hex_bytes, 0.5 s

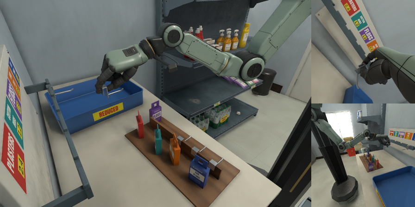R -155 275 521, -52 85 9, -72 -38 -58, 0, tips 24 67 140, 28 98 150, 7 43 92, -13 40 81. Camera 552, 0 54 84, 100 1 0

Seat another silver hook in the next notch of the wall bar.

68DD6687A8437DE82DFFF800800800800800800800800800800800800
